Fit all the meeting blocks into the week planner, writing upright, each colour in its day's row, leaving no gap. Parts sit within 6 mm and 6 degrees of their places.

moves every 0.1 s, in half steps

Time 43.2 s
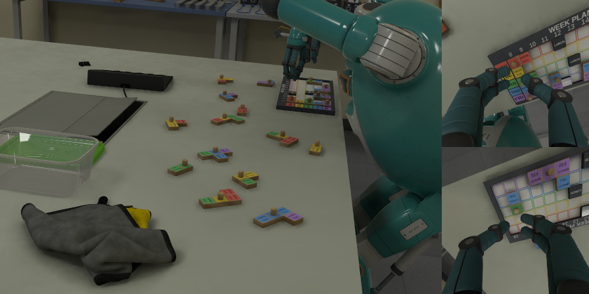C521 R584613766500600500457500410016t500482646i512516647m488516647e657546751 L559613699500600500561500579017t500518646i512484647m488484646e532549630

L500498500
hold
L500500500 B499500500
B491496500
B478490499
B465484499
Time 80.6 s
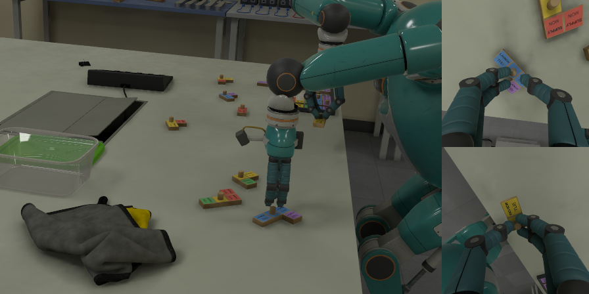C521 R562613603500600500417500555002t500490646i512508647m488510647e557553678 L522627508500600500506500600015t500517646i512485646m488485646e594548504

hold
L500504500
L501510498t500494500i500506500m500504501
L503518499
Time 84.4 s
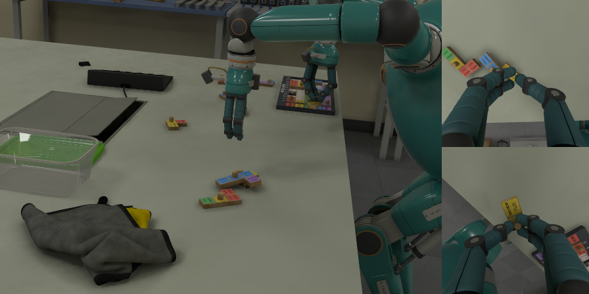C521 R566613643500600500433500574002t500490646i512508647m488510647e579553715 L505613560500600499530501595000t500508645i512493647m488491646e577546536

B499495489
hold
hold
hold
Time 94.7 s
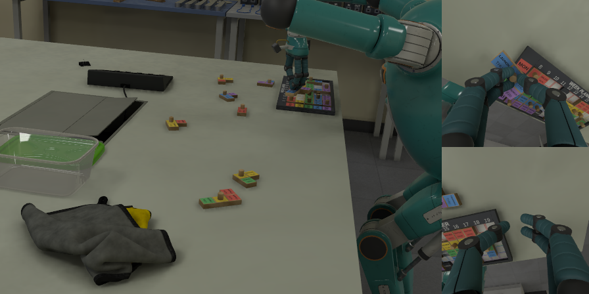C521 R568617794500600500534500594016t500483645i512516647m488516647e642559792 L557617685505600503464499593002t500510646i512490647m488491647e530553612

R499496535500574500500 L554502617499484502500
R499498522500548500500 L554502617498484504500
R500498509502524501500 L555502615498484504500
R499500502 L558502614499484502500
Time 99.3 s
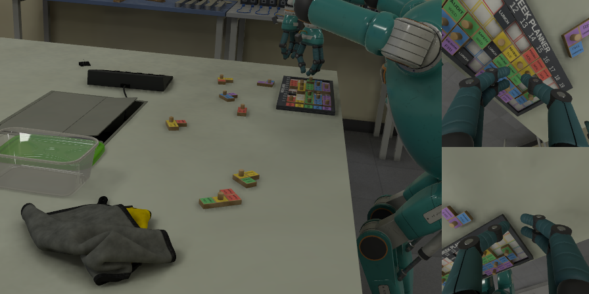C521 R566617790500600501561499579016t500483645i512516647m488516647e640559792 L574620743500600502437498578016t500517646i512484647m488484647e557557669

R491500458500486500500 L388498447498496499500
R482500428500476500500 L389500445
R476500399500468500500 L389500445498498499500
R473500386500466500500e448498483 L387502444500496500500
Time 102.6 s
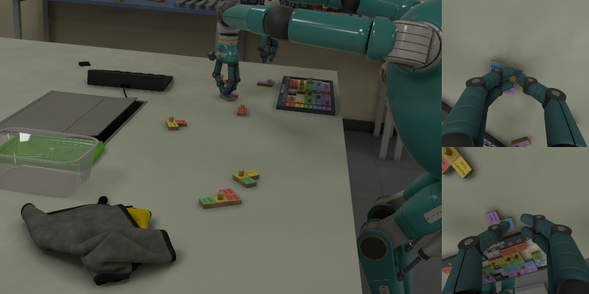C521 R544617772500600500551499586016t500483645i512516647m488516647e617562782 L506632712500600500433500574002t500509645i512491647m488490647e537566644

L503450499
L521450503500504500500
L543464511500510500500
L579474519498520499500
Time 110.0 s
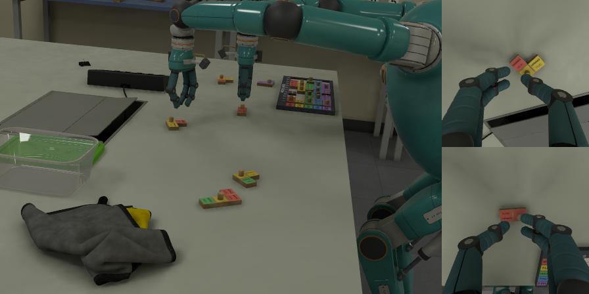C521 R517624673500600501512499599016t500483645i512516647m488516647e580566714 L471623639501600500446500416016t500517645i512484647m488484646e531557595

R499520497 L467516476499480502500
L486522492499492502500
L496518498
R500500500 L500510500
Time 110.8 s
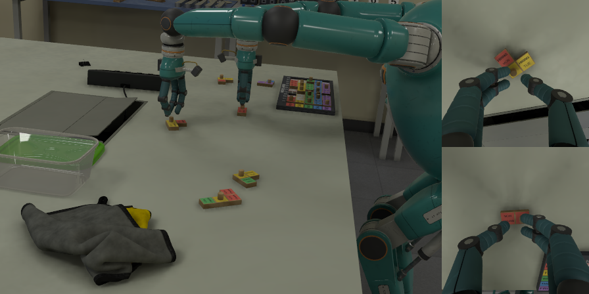C521 R517627673500600500512500599016t500483645i512516647m488516647e579568713 L466627636500600500455500411016t500517645i512484647m488484646e530560597

R504502520 L499508502t500496500i500505500m500504500
R501504516 L499516502t500495500m500505500
R500508504 L499522502i500505500
R501510498 L498520499t500495500i500506500m500505500
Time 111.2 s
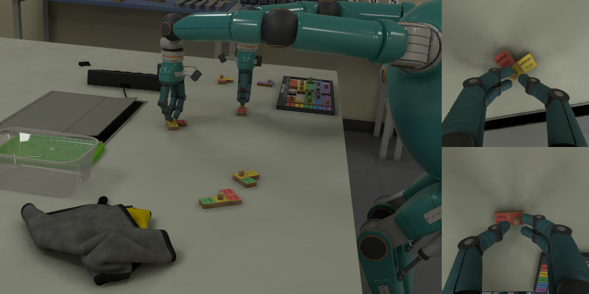C521 R517628676500600500512500599016t500483645i512516647m488516647e580568717 L466631636500600500455500411007t500513645i512489647m488488646e530562598

R501512498t500504500i500496500m500496500 L498512499t500495500i500506500m500505500
R500512500t500505500i500495500m500495500 L500506500i500506500m500505500
R499512502t500505500i500495500m500495500 Lt500499500i500502499m500501500
R500512500t500505500i500495500m500495500 Lt500499499
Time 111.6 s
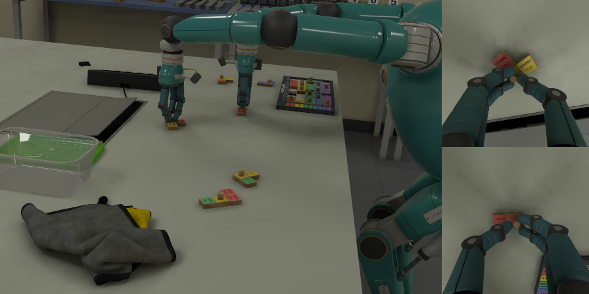C521 R517630676500600500512500599008t500487645i512512647m488512647e580570717 L466632636500600500455500411002t500511646i512492647m488491647e530563598

R500510500t500505500i500495500m500495500 Lm500500499
Rt500505500i500495500m500495500 Lt500498499
Rt500499500i500494500m500494500 L500496500
Rt500502499i500498499m500498499 L500472500
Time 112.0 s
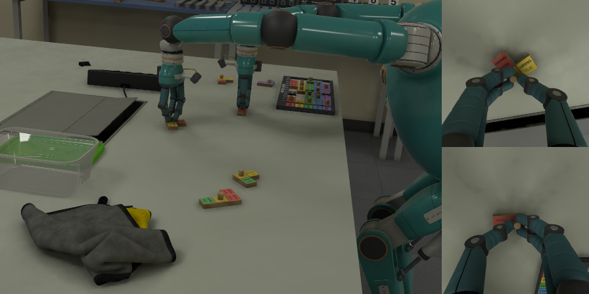C521 R517631676500600500512500599002t500489646i512509647m488509647e580570717 L466632636500600500455500411003t500511645i512492647m488490646e530563598

L502452501502502501500
L513458510502516501500
R500498500 L526474521500534500500
R500480500 L547482537498562499500
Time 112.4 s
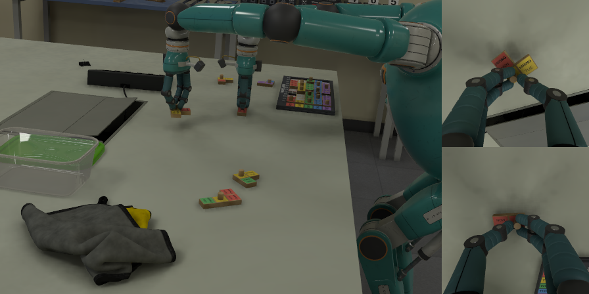C521 R517631676500600500512500599002t500489646i512509647m488509647e580570717 L469624638499600500444500417003t500511645i512492647m488490646e530558596

R502460501498498499500 L564482552499586497500
R508460510498484499500 L573482556501596498500
R519472526500464500500e502478543 L575484557501598498500e506482492
R535476544500434500500e510480575 L574486558501598498500
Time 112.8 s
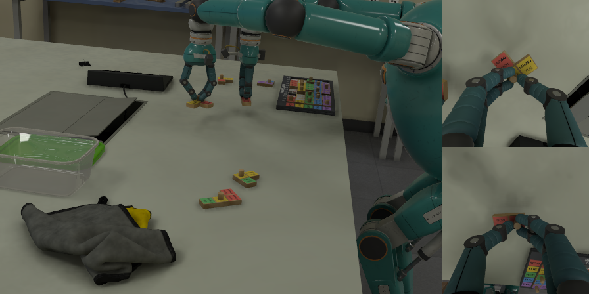C521 R520623679500600500492500600002t500489646i512509647m488509647e580566722 L486619652500600500402500482003t500511645i512492647m488490646e532555592

R547476561500410500500e519486597 L574488560501596498500
R553482571500398500500e525490599 L574490558500596500500
R555486572498396499500e531492596 L574488558500598500500
R554486569498396499500 L573490558501598498500
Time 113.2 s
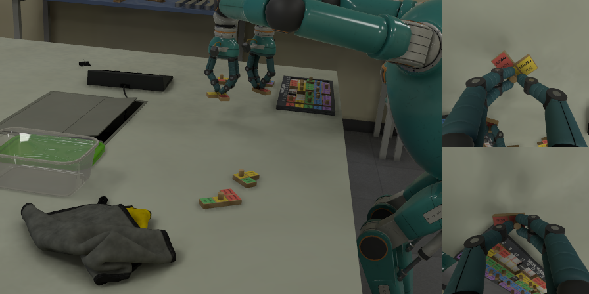C521 R532619694499600500425500566002t500489646i512509647m488509647e585563743 L503617665499600500415499553003t500511645i512492647m488490646e532552595

R554490569501396498500 L573492558499598497500
R554492569501394498500 L573492556499598497500
R554494569498394499500 L574492558501598498500
R554494569498396499500e550496569 L574494558500598500500
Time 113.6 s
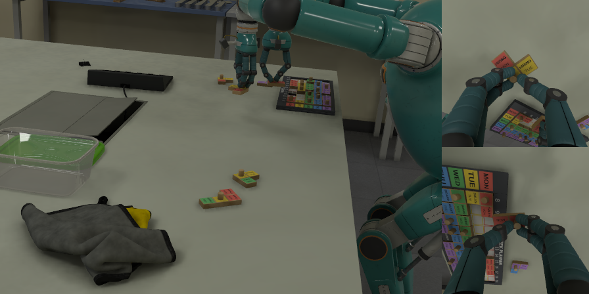C521 R544618710499600500400499493002t500489646i512509647m488509647e595564761 L519615677500600500474500597003t500511645i512492647m488490646e531553602

R554496569501396498500e552494564 L574496558500598500500
R552498568501396498500e556498561 L573498556501598498500e499496550
R554502569500396500500e561504559 L570500554501592498500
R554504569500396500500e566502557 L553504542500572500500
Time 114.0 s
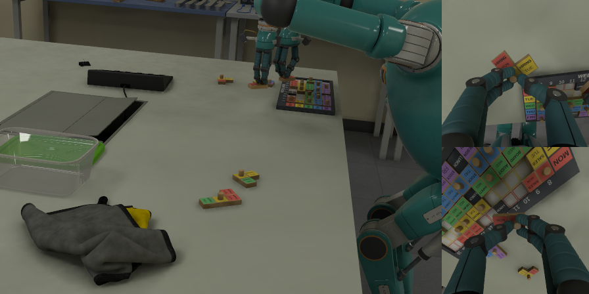C521 R555617723499600500427500431002t500489646i512509647m488509647e608564775 L533615688500600500537500593003t500511645i512492647m488490646e530552613

R551508565501400498500e565502550 L534506527500546500500
R539512549501422498500e549502533 L517504512501522498500
R525520531500450500500
R510532516498474499500 L498502499500500500500
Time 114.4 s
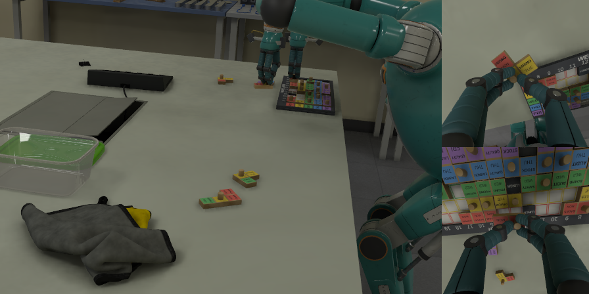C521 R564621734499600500479500402002t500489646i512509647m488509647e619565784 L538616692500600500556500583003t500511645i512492647m488490646e531553617

R503536503
R500526500501500498500
L500500500
hold
hold
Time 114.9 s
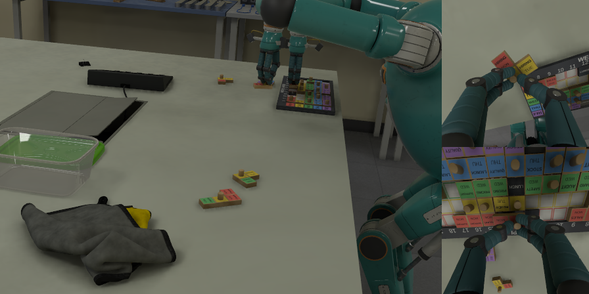C521 R564625735500600500481500402002t500489646i512509647m488509647e620567784 L538616692500600500556500583003t500511645i512492647m488490646e531553617

R499502497502500501500
R500504496503500503500
R499504497503500503500
R500504500
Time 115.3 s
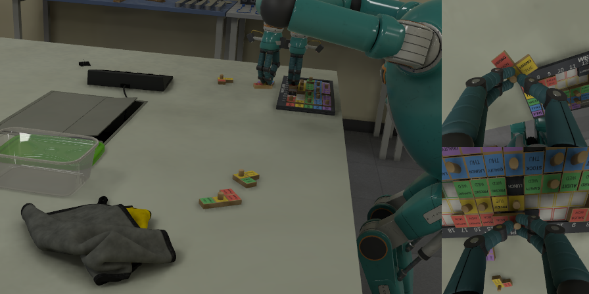C521 R564626734498600502481501402002t500489646i512509647m488509647e619567784 L538616692500600500556500583003t500511645i512492647m488490646e531553617

R500506500
R500506500
R500508500
R500510500
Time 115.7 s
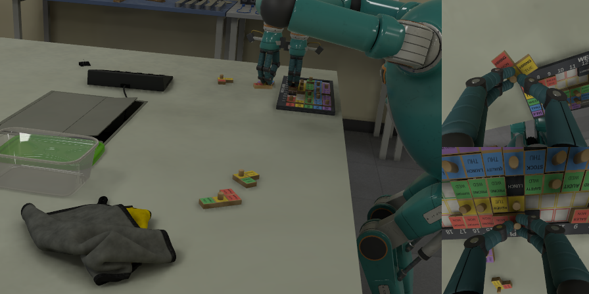C521 R564628734498600502481501402002t500489646i512509647m488509647e619568784 L538616692500600500556500583003t500511645i512492647m488490646e531553617

R500510500
R500510500
R500508500
hold
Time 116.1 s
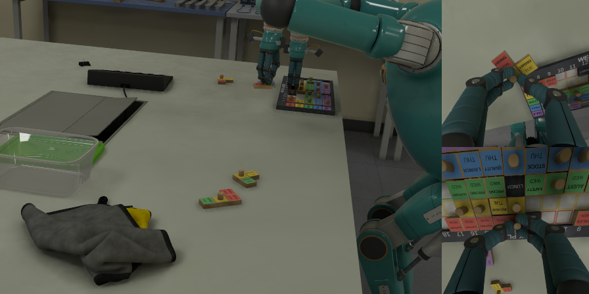C521 R564630734498600502481501402002t500489646i512509647m488509647e619569784 L538616692500600500556500583003t500511645i512492647m488490646e531553617

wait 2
Rt500502499i500499499m500499499
Rt500498500i500503500m500503500
R501502498t500495500i500506500m500506500
Rt500494500i500507500m500507500
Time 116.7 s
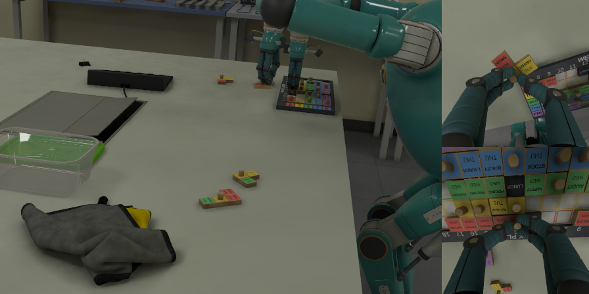C521 R564630734498600502481501402006t500488646i512511647m488511647e619569784 L538616692500600500556500583003t500511645i512492647m488490646e531553617

R500498500
R500490500
R500472500
R498456504 L504500502
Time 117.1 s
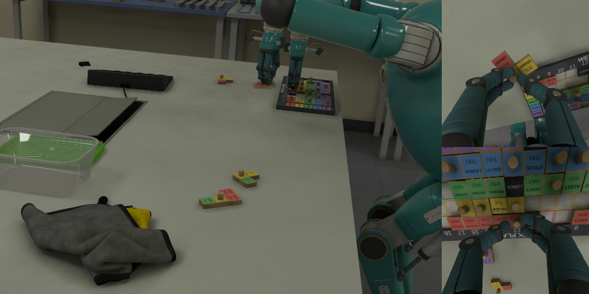C521 R564627734498600502481501402016t500483646i512516647m488516647e619568784 L538616692500600500556500583003t500511645i512492647m488490646e531553617

R489464515500504500500 L515498511500504500500
R477482531500512500500 L525498522500508500500
R458488558498522499500 L530500527500508500500
R440484578498528499500 L531502528500508500500
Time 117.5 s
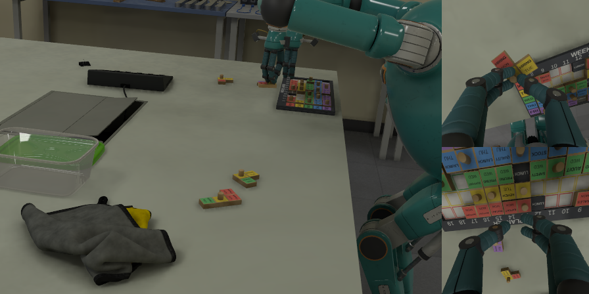C521 R560622739499600502475501403016t500483646i512516647m488516647e620566784 L542616695500600500559500581003t500511645i512492647m488490646e531553621

R433480588498532499500e488488492 L531502528500508500500
R435480585498532499500e483484488 L534504531500508500500
R451484563500524500500e482492487 L558508551500516500500
R470492541500514500500 L585514574500522500500
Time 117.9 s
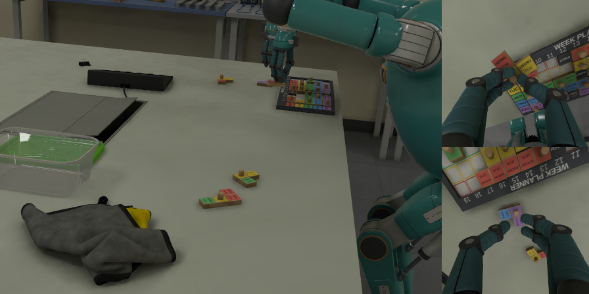C521 R545617758500600500452500412016t500483646i512516647m488516647e616564781 L552617704500600500566500575003t500511645i512492647m488490646e533553631

R486498520500506500500 L598520584500524500500
R495498506502502501500 L591524579500524500500
L557534548502516501500
L519540515
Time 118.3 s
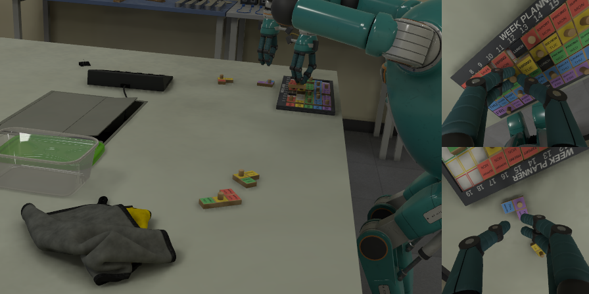C521 R544617761500600500449500414016t500483646i512516647m488516647e615564781 L570623719499600500578501563003t500511645i512492647m488490646e541557650

L500526500
hold
hold
hold
hold
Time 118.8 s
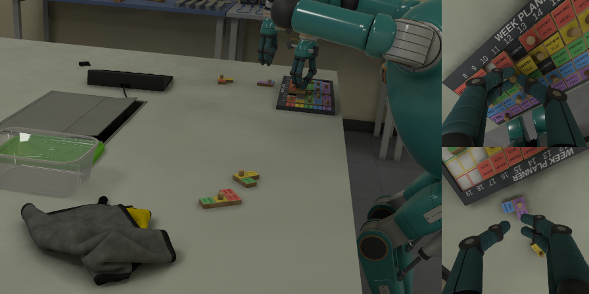C521 R544617761500600500449500414016t500483646i512516647m488516647e615564781 L570626719500600500578500563003t500511645i512492647m488490646e541559650

L498502499
L499504497
L499504497500498500500
L500502500
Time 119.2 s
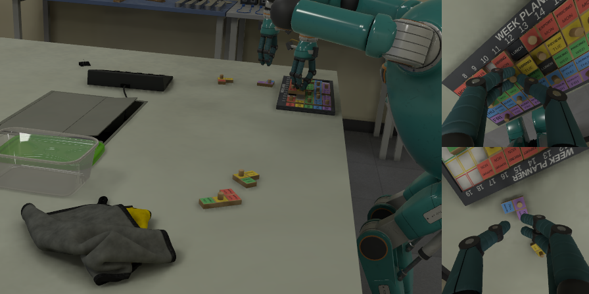C521 R544617761500600500449500414016t500483646i512516647m488516647e615564781 L570627719500600500577500564003t500511645i512492647m488490646e541560650

L500504500
L500506500
L500508500
L500510500
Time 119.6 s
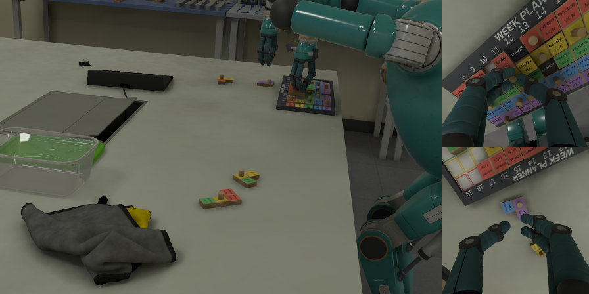C521 R544617761500600500449500414016t500483646i512516647m488516647e615564781 L570628719500600500577500564003t500511645i512492647m488490646e541560650

L500510500
L499510502
L499508502
hold
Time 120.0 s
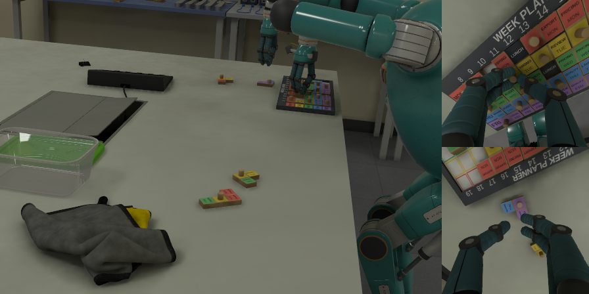C521 R544617761500600500449500414016t500483646i512516647m488516647e615564781 L570630719500600500577500564003t500511645i512492647m488490646e541561650

hold
hold
R510528474500490500500 L500500500t500499500
R519552454500480500500 Lt500502500i500498500m500498500
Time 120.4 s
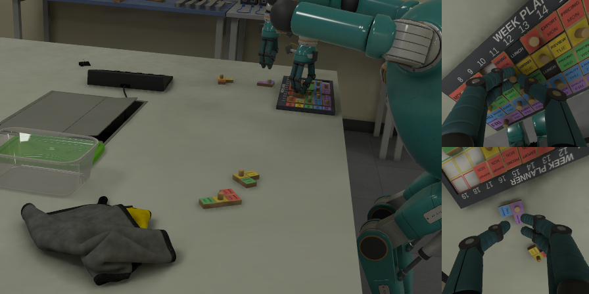C521 R545621757500600500454500411016t500483646i512516647m488516647e615565781 L570630719500600500577500564003t500511646i512492647m488490646e541561650

R514550465 L500502500t500505500i500494500m500495500
R503530488498496499500 Lt500506500i500493500m500494500
R501516498 L500498500i500494500m500495500
L500490500t500503500
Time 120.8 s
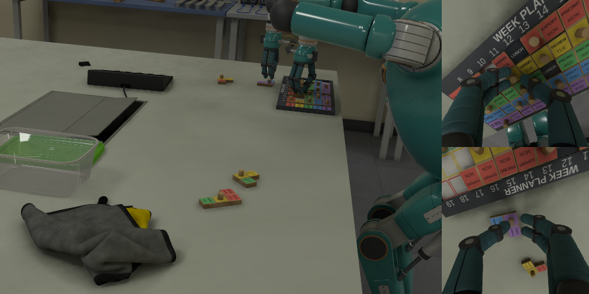C521 R546627754500600500458500409016t500483646i512516647m488516647e616569781 L570630719500600500577500564013t500516646i512486647m488485646e541562650

L500468500
L500450496
L491460481
L482478459
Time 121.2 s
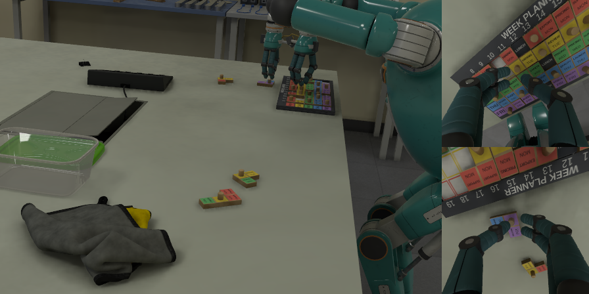C521 R546627754500600500458500409016t500483646i512516647m488516647e616569781 L569622716499600501577500564016t500517645i512484647m488484646e540557648

L466490425498498499500
L453494395498496499500e458488395
Re500496500 L449496382e459486378
L448496379500496500500e471492370
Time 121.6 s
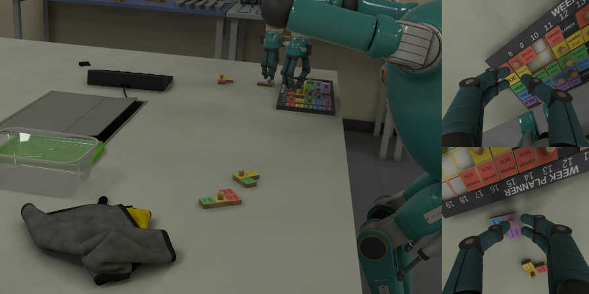C521 R546626754500600500458500409016t500483646i512516647m488516647e616569781 L558620693500600501576500565016t500517645i512484647m488484646e532555627

L449496382e485492370
L452500379498496499500e496496369
L451498381e509492365
L451498381498496499500
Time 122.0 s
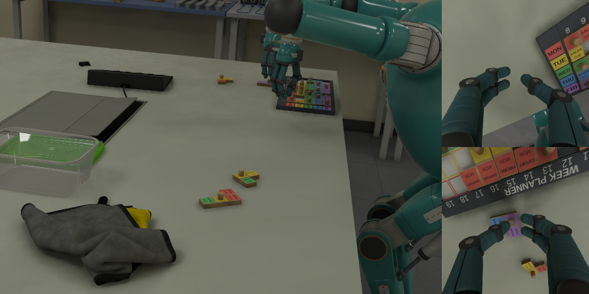C521 R546627754500600500458500409016t500483646i512516647m488516647e616569781 L549620670500600501574500567016t500517645i512484647m488484646e531553597

L452498379
L452500379498496499500
L452500379
L454500380498498499500
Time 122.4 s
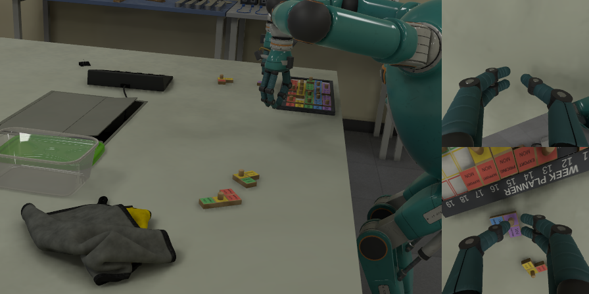C521 R546627754500600500458500409016t500483646i512516647m488516647e616568781 L537620640500600501572500569016t500517645i512484647m488484646e541552569

L455500378498496499500
L457500379
L457502379500496500500
L457502379
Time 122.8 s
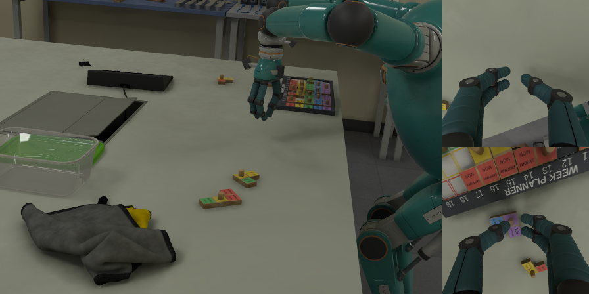C521 R546627754500600500458500409016t500483646i512516647m488516647e616568781 L528620617500600501570499571016t500517645i512484647m488484646e559549549

L457502379498496499500
L457502379
L457502379499498502500e554494470
L459502378499496502500
